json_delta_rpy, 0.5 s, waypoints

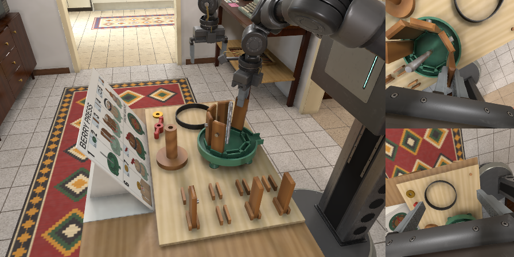R 486 -334 232, 0 0 -100, -100 0 0, 110. L 430 -74 188, 5 -4 -100, -70 -71 0, 11. Base. Camera 741 681 672, -15 -79 -60, -98 19 1

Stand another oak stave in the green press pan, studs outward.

{"right": {"position": {"x": -0.4, "y": 0.5, "z": 0.4}}, "left": {"position": {"x": 0.3, "y": -3.2, "z": -0.2}, "rotation": {"roll": -0.1, "pitch": -0.2, "yaw": 0.0}, "grip": 0.00}}
